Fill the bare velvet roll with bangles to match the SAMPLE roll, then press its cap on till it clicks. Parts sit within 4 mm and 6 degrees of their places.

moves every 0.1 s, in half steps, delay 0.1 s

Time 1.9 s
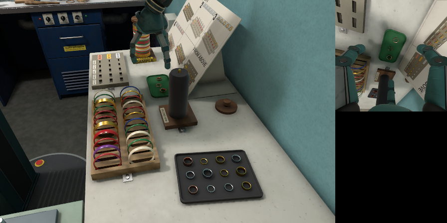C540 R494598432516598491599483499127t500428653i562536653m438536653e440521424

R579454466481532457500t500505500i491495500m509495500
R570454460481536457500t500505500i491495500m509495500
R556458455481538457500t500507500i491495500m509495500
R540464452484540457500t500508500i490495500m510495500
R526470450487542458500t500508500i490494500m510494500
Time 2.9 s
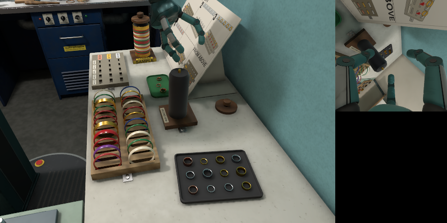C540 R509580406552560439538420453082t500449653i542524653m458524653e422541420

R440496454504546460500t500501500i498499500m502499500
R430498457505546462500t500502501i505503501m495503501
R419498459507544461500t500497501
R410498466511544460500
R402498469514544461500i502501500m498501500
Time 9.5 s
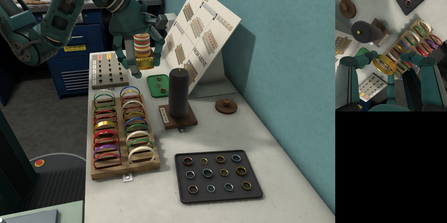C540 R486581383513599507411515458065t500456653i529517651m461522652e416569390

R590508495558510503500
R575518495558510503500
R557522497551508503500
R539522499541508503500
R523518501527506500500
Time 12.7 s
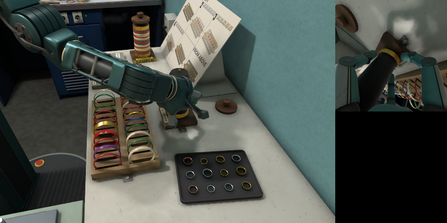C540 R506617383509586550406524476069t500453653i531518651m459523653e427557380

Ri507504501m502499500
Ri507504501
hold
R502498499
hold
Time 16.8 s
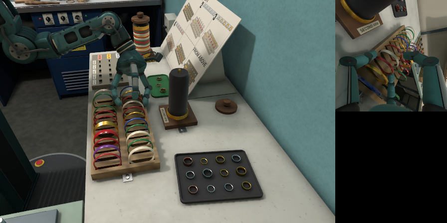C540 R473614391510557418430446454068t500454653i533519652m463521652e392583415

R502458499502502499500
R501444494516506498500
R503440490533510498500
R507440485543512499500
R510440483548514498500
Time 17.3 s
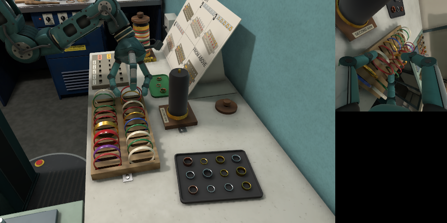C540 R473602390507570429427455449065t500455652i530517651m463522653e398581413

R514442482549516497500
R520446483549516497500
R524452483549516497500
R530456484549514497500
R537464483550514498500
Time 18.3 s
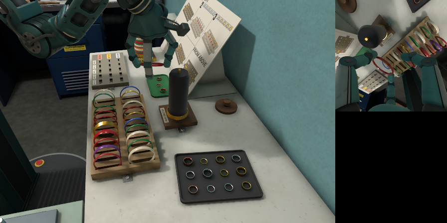C540 R491583384502599513411508455065t500455652i530517651m463522653e424563387

R555514488551516496500
R555522491548516495500
R543524494541514495500
R529520496531510495500
R513514498517506496500
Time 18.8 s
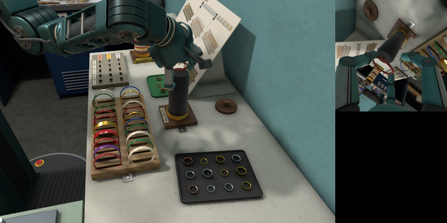C540 R504586383509585553407526475065t500455652i530517651m463522653e426557378

hold
hold
hold
R501500502
hold
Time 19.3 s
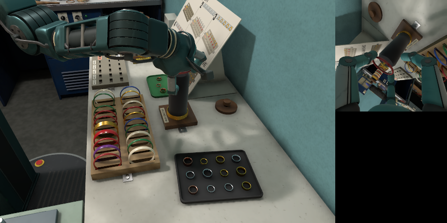C540 R505587383512582556407529478065t500455652i530517651m463522653e426557378

R501500502
hold
R500502503
hold
R500500500
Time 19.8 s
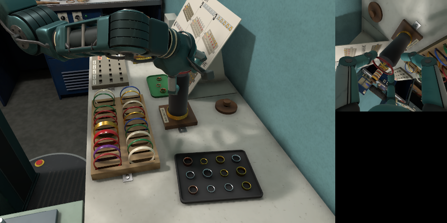C540 R506588383511582556407528477065t500455652i530517651m463522653e426557378

Rt500508499m511495498
R500506500501500502500m511495498
R498522501504500499500m511495498
R500534503504500499500m511495498
R500538500m511495498
R500542500m511495498
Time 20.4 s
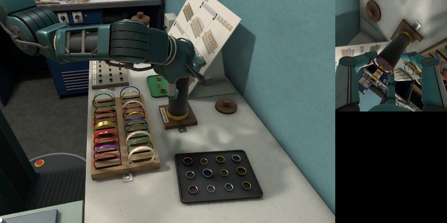C540 R506593383511581558407529478065t500455652i530517651m463522653e425557378

R500554500m511495498
R498560501m511495498
R501562502m511495498
R500562500496500501500m511495498
R500558500488500501500m511495498
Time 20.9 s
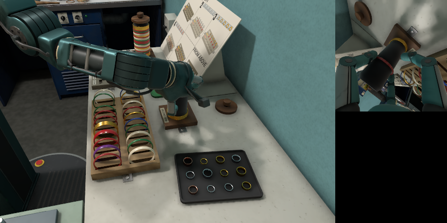C540 R506608383511581558407528478065t500455652i530517651m463522653e426557378

R500546500487500502500t500504500m506498499
R500530500490500503500t500499500m501500500
R500516500i501501500m499501500
R500506500497500500500t500499500i502501500
R500502500
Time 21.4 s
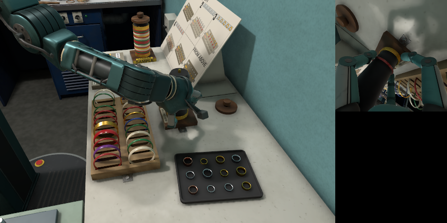C540 R506617383510585551406525476068t500453653i530518651m461522653e427557380

hold
hold
hold
hold
R499498498t500500499
hold
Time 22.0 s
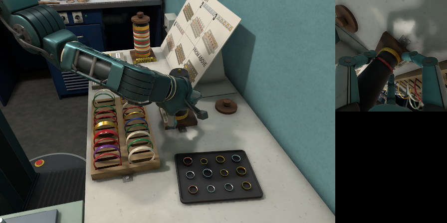C540 R506617383510586551406525476070t500453653i532518651m461523653e427557380

hold
hold
hold
R498474494t500497501i503502500m497502500
R496444488497500500500
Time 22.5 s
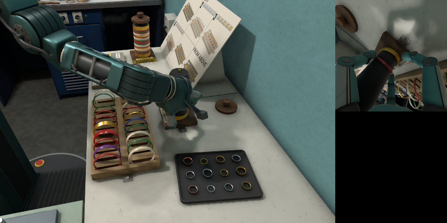C540 R505617383510586551406525476070t500452652i532518651m461523653e426557380

R496416483487498499500t500498501i506504501
R496400483477496499500t500501500i507504501
R492384489469494498500i506504501
R488378496460492496500
R467394512456492497500
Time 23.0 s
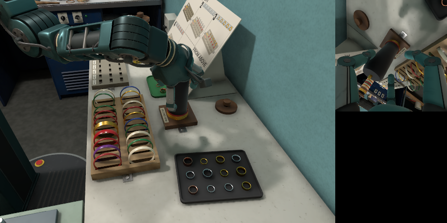C540 R504591378511594533408522468079t500451653i540523652m458524653e425560383

R436422528456494497500
R412464535456494497500i501501500
R397502534456492497500
R390528529454492498500
R390540522454492498500
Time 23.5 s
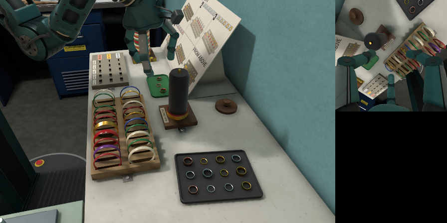C540 R483579384515599493411511456080t500451653i541524652m458524653e413573396

R393548519456492500500
R396556520456492500500
R403568520454492498500
R415578519453492496500
R436582516453492496500
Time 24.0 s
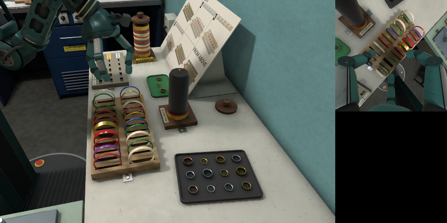C540 R456594388520587455414493450080t500451653i542524652m458524653e375586410

R462580515456494497500
R483572514458494496500
R498560514460492496500
R501542512469494498500
R500526507480496497500
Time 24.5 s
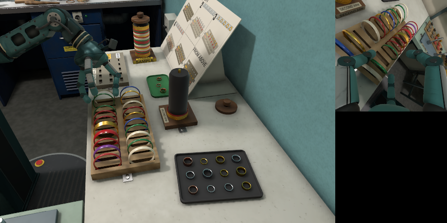C540 R449612392526562426417476450080t500451653i542524652m458524653e358585405

R501514504490496497500
R500506500497498500500
hold
hold
R501500502
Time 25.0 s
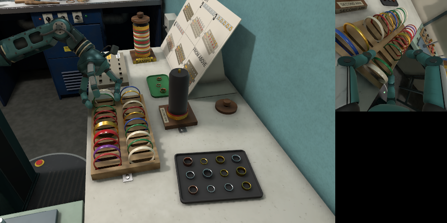C540 R449614392528557423417474451080t500451653i542524652m458524653e357585405

R500500503
R498500504t500503500i498499501m502499500
Rt500508500i493496501m507496500
Rt500512500i490494500m510494500
Rt500503499i496498499m504498499
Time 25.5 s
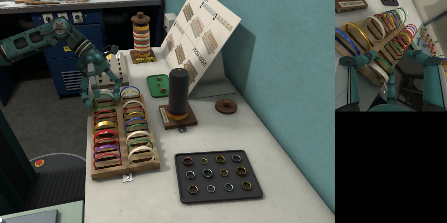C540 R449614393528557423417474450072t500455653i537521653m461523653e357585405

Rt500505498i495497498m508495498
Rt500505498
R499496498t500509499i494497499m511494498
R500478500
R500458500503502500500
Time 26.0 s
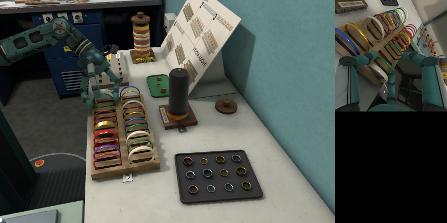C540 R449612393528557423417474451066t500456652i530517651m462522652e357585405

R504436495517504503500
R509424489532506504500
R522420487542506504500
R534426486548506505500
R552436483548508505500
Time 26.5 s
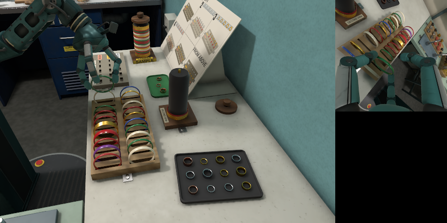C540 R453594391523579442416487448065t500456653i529516651m462522652e372586410

R563448482548508505500
R572460481548506505500
R577470480550506504500
R578478481550508504500
R580484482550508504500
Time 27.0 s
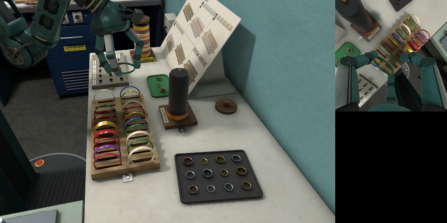C540 R472584387516597482412506452065t500456653i529516651m462522652e404578400

R582488484550506504500
R583494485550506504500
R584500487550508504500
R582506488550508504500
R573514489550508501500
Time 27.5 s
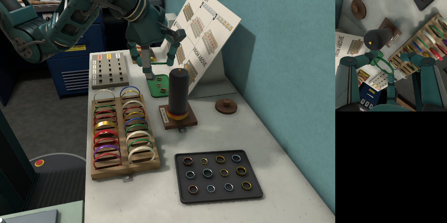C540 R494583384511596527409520464064t500456653i529516651m462522652e421565386

R563520492547508501500
R547524494541506503500
R529522496533506501500
R514514500519504499500
hold
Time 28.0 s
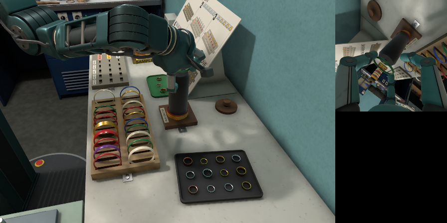C540 R505587383511581557407528477064t500456653i529516651m462522652e426557378

hold
hold
hold
R500502500
R501504502
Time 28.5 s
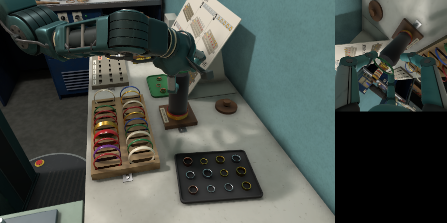C540 R505587383511581557407529478064t500456653i529516651m462522652e426557378

hold
hold
hold
R502500499506500498500
R502504499512502496500
R502516499
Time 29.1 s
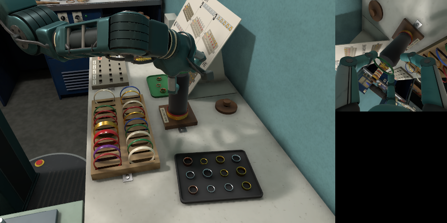C540 R506588383512580559407530478064t500456653i529516651m462522652e426557378

R500528500504500499500
R500534500
R500540500
R500548500
R500556500
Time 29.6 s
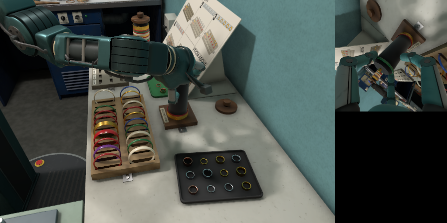C540 R506596383513578562407531480064t500456653i529516651m462522652e425557377

R500558500
R500558500497500500500
R500558500491500501500
R500554500487500502500t500506499m508496499
R501540502488500501500t500502500m503498500
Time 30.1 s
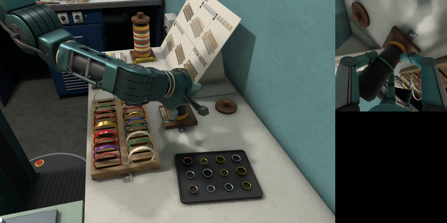C540 R506612383512580559407530479065t500456653i529516651m462522652e427555377

R501524502491500501500t500499500m499500500
R500510500t500499500i501501500
Rt500498500i502501500m499501500
hold
hold
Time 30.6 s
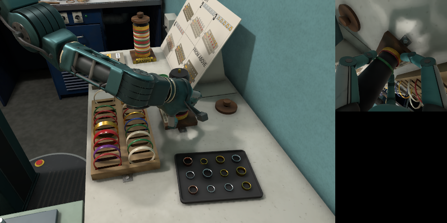C540 R506617383511583555407528477068t500453653i530517651m460523653e427555378

hold
Rt500501500i506504501m501500500
Rt500502500i508504501m502499500
R500498500
hold
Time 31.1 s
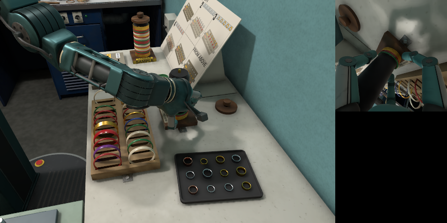C540 R506617383511583555407528477072t500454653i536521652m460523653e427555378

Ri502501501
hold
hold
R498474494t500497500i505503500m497502500
R496444488497500500500
R496416483486496500500i504502500
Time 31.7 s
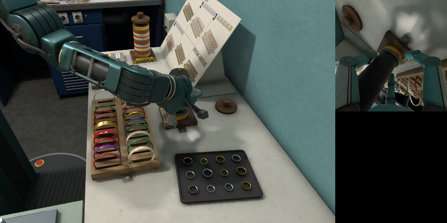C540 R506611382512583554407528477077t500453653i541524653m460523653e425558379

R496398483472492503500i501501500
R496388488459488505500
R493386493449484504500
R477392502445482505500
R455414510445482505500
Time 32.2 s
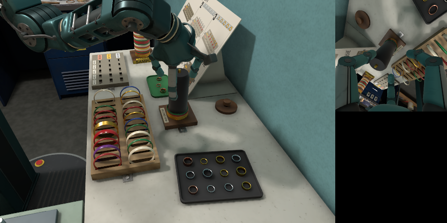C540 R502583378505598519410513458080t500452653i542524653m458524653e429557384

R438472510443482506500
R431528507443484506500
R436564504443482506500
R446578499443482506500
R451586500443482506500
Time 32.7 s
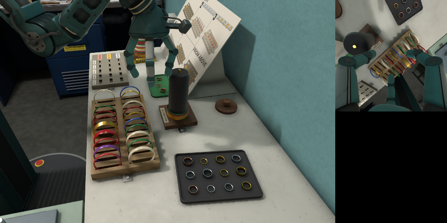C540 R486589378503594467418484446080t500452653i542524653m458524653e418570399

R455586503445484505500
R463582504445484505500
R470576506445482505500
R479564508451484503500
R489550508462488502500
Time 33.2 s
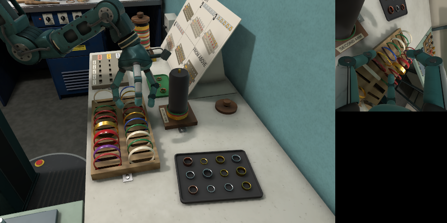C540 R477609378507567426427453450080t500452653i542524653m458524653e397581410

R495536506474492501500
R495524503484496502500
R496512501493498500500
hold
Rm496502500
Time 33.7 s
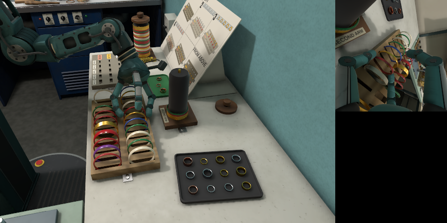C540 R476614378510556418430446454078t500452653i542524653m461522653e393582412

hold
R497504500m495503500
Rm494503500
R496504498t500503500i498499500m498501500
Rt500509500i493496500m499500500
Rt500512500i490494500
R496504498t500502499i498499499m503498499
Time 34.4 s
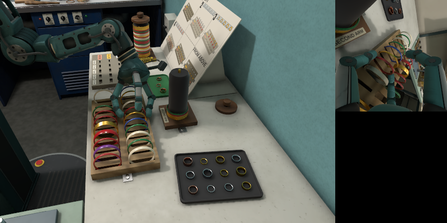C540 R477614378510556418430446454072t500456653i537521653m461523653e393582412

Rt500503498i496498499m508495498
Rt500503498i497498499m510494498
R496500498t500506498
R497482500t500507499m507496499
R499460498504502499500
